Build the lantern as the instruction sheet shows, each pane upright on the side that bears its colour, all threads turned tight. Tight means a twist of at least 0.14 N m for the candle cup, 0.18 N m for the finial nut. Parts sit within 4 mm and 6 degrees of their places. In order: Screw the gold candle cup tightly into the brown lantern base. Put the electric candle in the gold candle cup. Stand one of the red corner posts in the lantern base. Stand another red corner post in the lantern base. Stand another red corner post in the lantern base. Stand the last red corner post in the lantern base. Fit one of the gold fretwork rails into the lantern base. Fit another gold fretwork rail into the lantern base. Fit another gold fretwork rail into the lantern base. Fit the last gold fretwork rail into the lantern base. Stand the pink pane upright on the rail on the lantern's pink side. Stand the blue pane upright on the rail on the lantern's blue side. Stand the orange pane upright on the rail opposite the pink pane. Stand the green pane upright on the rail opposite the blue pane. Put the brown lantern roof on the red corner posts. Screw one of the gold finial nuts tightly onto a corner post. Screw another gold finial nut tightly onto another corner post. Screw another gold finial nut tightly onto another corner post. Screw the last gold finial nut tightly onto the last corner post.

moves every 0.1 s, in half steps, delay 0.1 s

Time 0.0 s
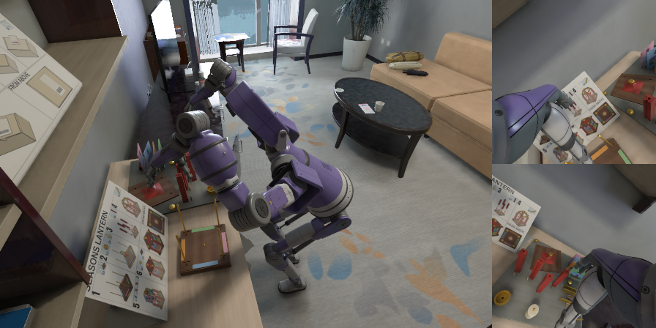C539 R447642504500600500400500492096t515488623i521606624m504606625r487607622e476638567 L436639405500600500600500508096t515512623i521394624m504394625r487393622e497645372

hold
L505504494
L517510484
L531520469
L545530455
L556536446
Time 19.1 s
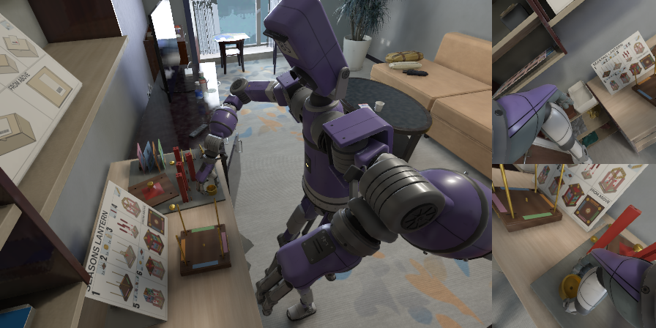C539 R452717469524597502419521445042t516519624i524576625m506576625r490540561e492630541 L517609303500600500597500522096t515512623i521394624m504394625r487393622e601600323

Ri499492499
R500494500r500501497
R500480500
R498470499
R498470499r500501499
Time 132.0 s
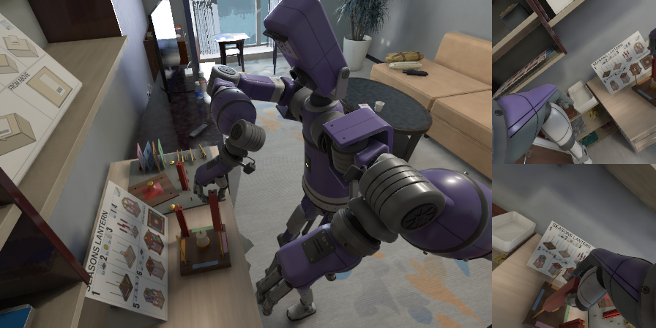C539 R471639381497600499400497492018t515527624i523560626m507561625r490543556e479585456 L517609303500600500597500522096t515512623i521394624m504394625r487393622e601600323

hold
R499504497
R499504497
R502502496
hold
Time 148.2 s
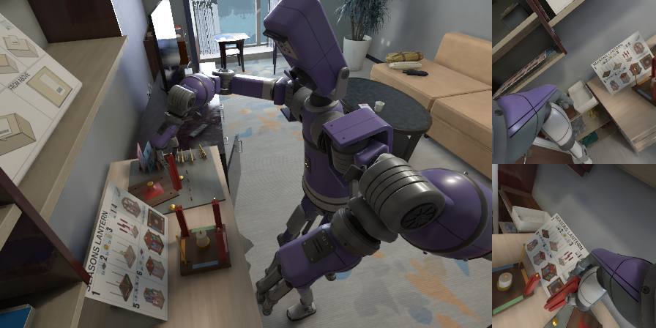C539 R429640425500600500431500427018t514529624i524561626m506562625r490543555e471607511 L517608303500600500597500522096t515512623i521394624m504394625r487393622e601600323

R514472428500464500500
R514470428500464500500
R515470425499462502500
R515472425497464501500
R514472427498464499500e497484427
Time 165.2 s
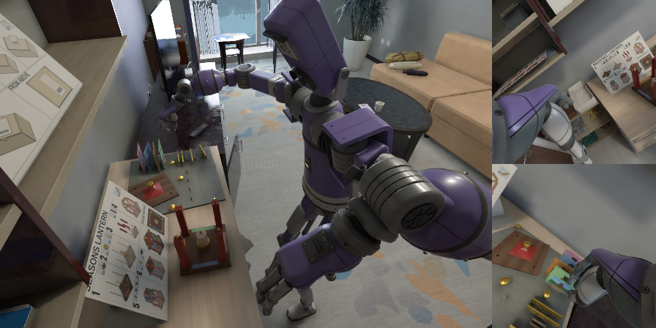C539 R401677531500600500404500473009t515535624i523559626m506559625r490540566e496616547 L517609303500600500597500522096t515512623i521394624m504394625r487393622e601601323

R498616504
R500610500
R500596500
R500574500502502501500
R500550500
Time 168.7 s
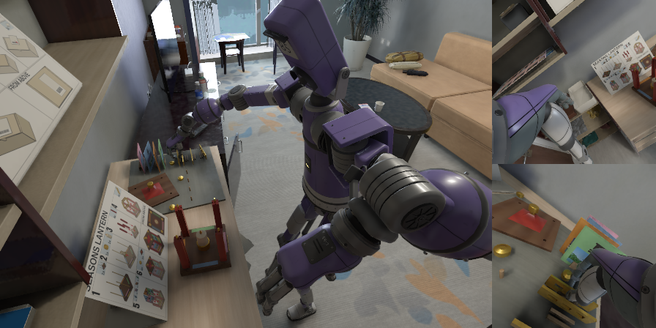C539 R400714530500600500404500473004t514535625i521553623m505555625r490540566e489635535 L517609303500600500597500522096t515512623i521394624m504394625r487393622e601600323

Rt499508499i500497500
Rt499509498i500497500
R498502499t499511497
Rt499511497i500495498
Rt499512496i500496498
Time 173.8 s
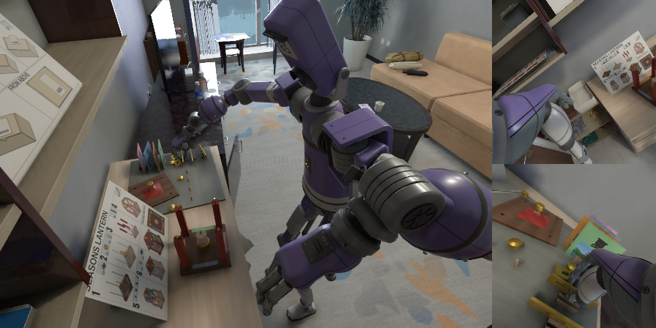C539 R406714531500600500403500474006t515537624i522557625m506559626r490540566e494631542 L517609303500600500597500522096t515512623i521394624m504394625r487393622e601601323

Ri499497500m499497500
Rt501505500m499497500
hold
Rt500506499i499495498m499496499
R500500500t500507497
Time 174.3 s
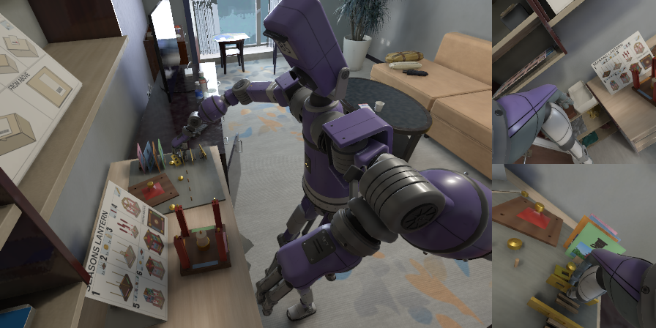C539 R406714531500600500403500474001t515539625i521555625m504556626r490540566e494631542 L517609303500600500597500522096t515512623i521394624m504394625r487393622e601601323

Rt499505498m500495498
Rt500504498i500495498
hold
hold
R500488500
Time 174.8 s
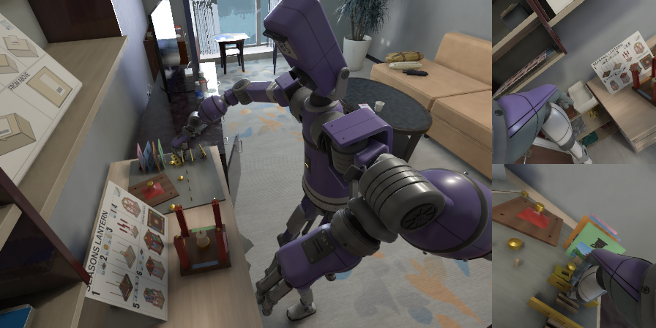C539 R406714531500600500403500474001t515538624i521553624m504554626r490540566e494631542 L517609303500600500597500522096t515512623i521394624m504394625r487393622e601601323

R500474500
R500468500
R500472500
R500484500500502500500
hold
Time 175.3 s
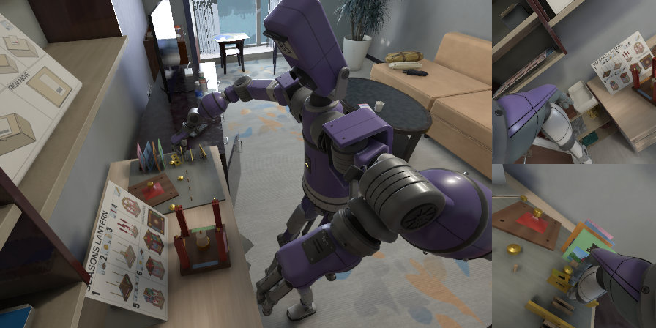C539 R406708531500600501403500474001t515538624i521553624m504554626r490540566e496628545 L517609303500600500597500522096t515512623i521394624m504394625r487393622e601601323

hold
hold
R505492485500494500500
R512484468500488500500e507482508
R522472444500480500500e507476513
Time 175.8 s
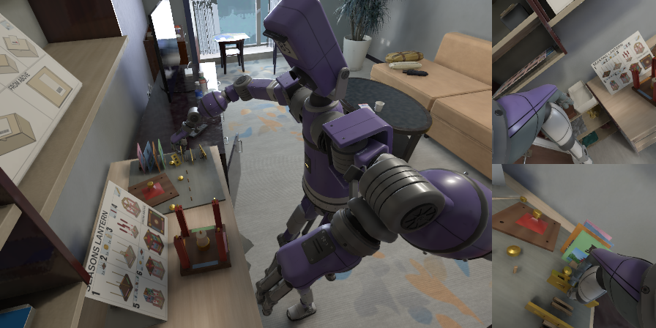C539 R407707529500600500404500472001t515538624i521553624m504554626r490540566e496626546 L517609303500600500597500522096t515512623i521394624m504394625r487393622e601601323

R529466425500474500500
R534460410500470500500
R534456405500468500500
R536454402500466500500
R534456405501466498500
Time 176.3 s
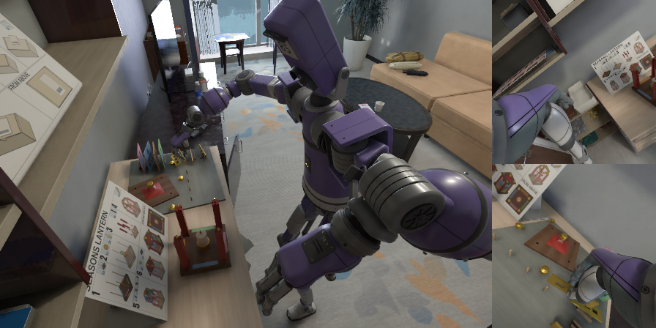C539 R415697508499600501414500449001t515538624i521553624m504554626r490540566e498621548 L517609303500600500597500522096t515512623i521394624m504394625r487393622e601601323

R537456404499466497500e489484495
R535456403498466499500
R535456403500466500500
R536456402500466500500
R535456403501468498500
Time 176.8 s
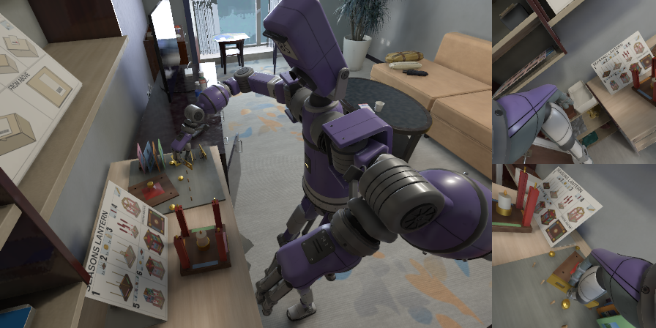C539 R424686483499600501434500425001t515538624i521553624m504554626r490540566e495618546 L517609303500600500597500522096t515512623i521394624m504394625r487393622e601601323

R536456402501466498500
R536454402500466500500e465486467
R536456402498466499500e463484461
R537456404498466499500e462486456
R537458404500468500500e462488452
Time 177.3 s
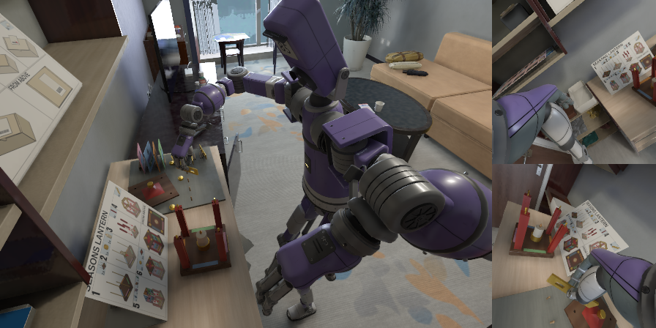C539 R434674457499600501460500408001t515538624i521553624m504554626r490540566e485615536 L517609303500600500597500522096t515512623i521394624m504394625r487393622e601600323

R534458405500468500500e460488446
R535454403500466500500e459486439
R534458405500466500500e459486435
R535458403500466500500e463486427
R537466400500466500500e463490419
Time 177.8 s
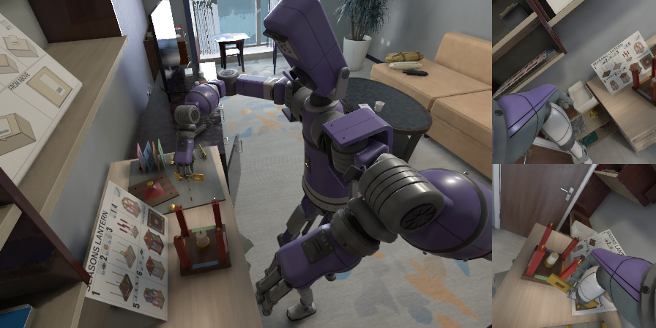C539 R443663432498600501489501401001t515538624i521553624m504554626r490540566e475612520 L517609303500600500597500522096t515512623i521394624m504394625r487393622e601601323

R536480402500468500500e470496418
R531518415500472500500e475514425
R523542436497478501500e485526441
R513552466498488499500
R504540488
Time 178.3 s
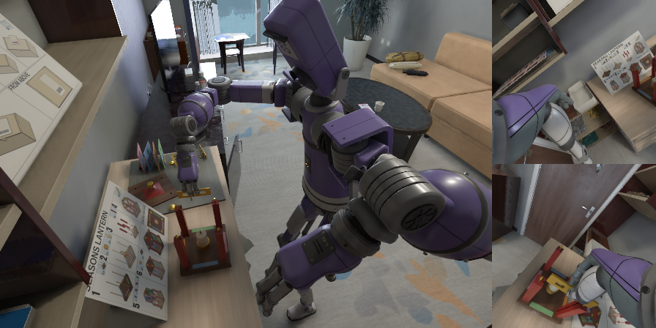C539 R451665410498600501515501401001t515538624i521553624m504554626r490540566e469615503 L517609302500600500597500522096t515512623i521394624m504394625r487393622e601601323

R500524500
hold
R500500500
hold
R500500500500498500500
hold
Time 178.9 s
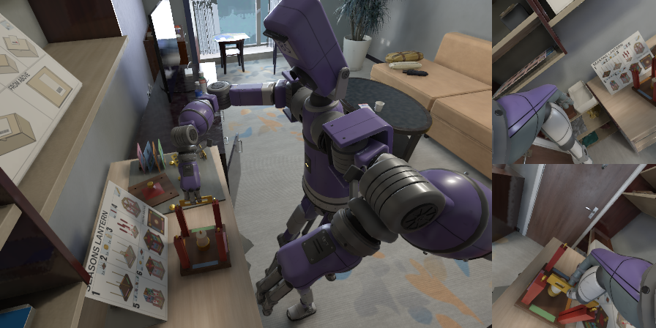C539 R451669409498600500515501401001t515538624i521553624m504554626r490540566e469617503 L517609303500600500597500522096t515512623i521394624m504394625r487393622e601601323

hold
R497502501
R497504501
R497506501
hold
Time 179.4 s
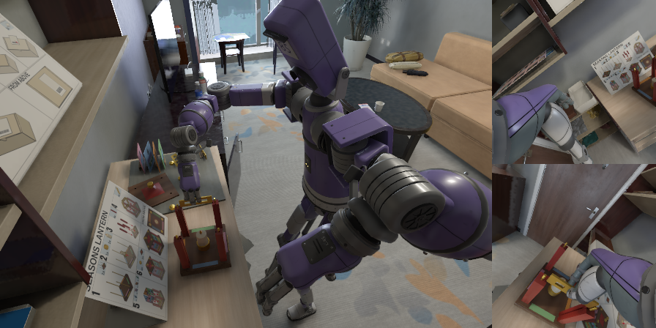C539 R451670410498600500516500401001t515538624i521553624m504554626r490540566e469617502 L517609303500600500597500522096t515512623i521394624m504394625r487393622e601601323

R500502500
hold
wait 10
R502500501502502501500
hold
R500500500500502500500
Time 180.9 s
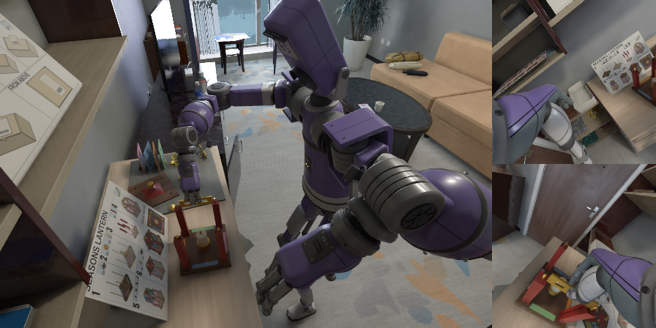C539 R451670410498600501515501401001t515538624i521553624m504554626r490540566e469617502 L517609303500600500597500522096t515512623i521394624m504394625r487393622e601601323

hold
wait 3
R500502500
R500506500
R500508500
R500508500
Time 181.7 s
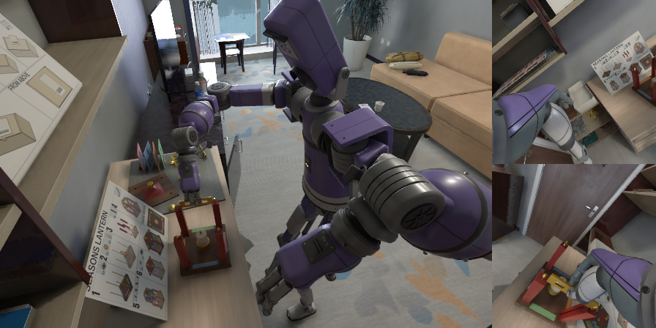C539 R451671410498600501514501401001t515538624i521553624m504554626r490540566e469618502 L517609303500600500597500522096t515512623i521394624m504394625r487393622e601601323

R500506500
hold
hold
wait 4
R500504500
R500508500500498500500
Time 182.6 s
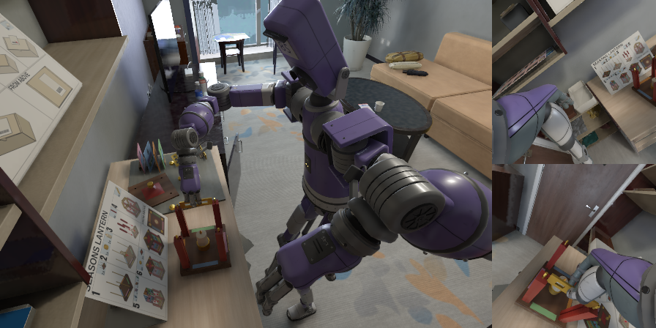C539 R451672410498600501514501401001t515538624i521553624m504554626r490540566e469618502 L517609303500600500597500522096t515512623i521394624m504394625r487393622e601601323

R500510500
R500508500
R500506500
hold
hold
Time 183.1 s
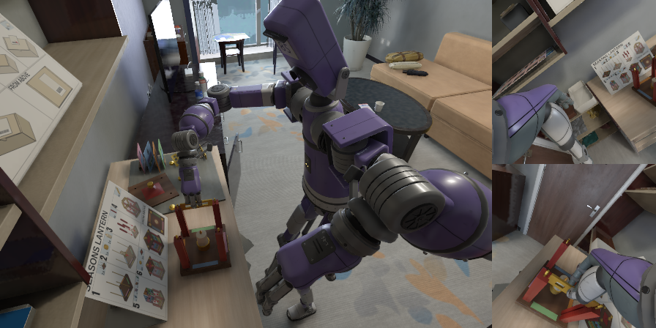C539 R451674410498600501515501401001t515538624i521553624m504554626r490540566e470619502 L517609303500600500597500522096t515512623i521394624m504394625r487393622e601601323

hold
R500516500
R500536500498498499500
R499556502495498497500e505530503
R499564502492500498500
R501572503489502499500
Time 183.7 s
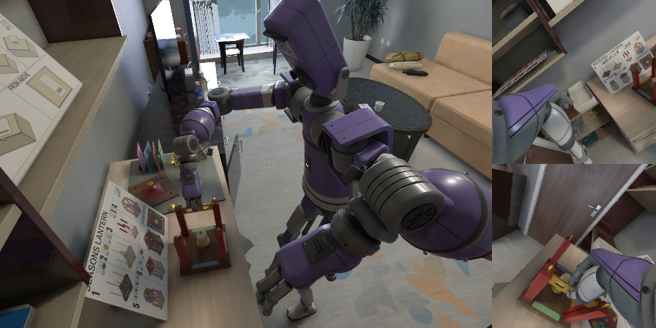C539 R451682410499600498516498401001t515538624i521553624m504554625r490540566e471625502 L517609303500600500597500522096t515512623i521394624m504394625r487393622e601600323

R501572503489500499500
R499570502491500500500
R499570502492500498500
R500566500494500499500e512538495
R500560500
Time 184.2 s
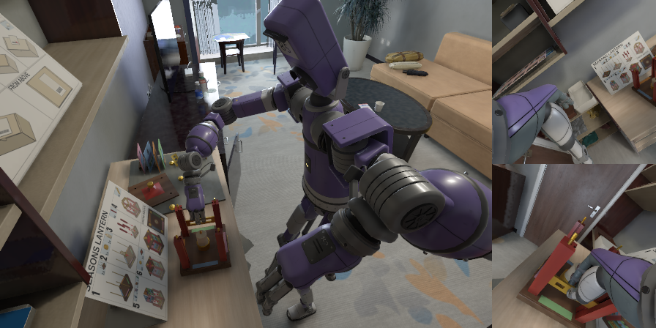C539 R451701410501600490516490402001t515538624i521553624m504554625r490540566e474638502 L517609303500600500597500522096t515512623i521394624m504394625r487393622e601600323

R500544500
R500530500
R500512500
R500504500
hold
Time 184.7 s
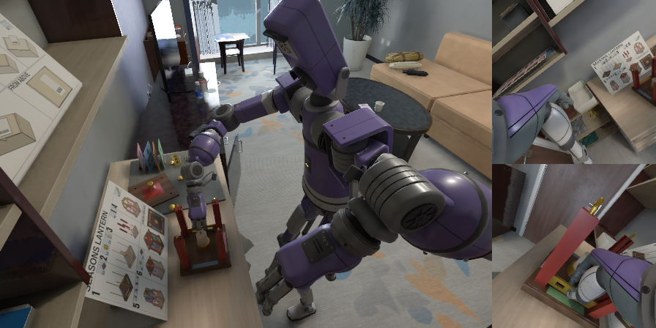C539 R451709410500599489516489402001t515538624i521553624m504554625r490540566e475642501 L517609303500600500597500522096t515512623i521394624m504394625r487393622e601600323

hold
Rt500503500i500497499m500501500
Rt500501500i500499500m500501500
Rt500499500i500501500
Ri500501500m500501500
Rt500498500i500502500m500502500
Rt500497500i500503500m500503500
Rt500496500i499504500m499504500
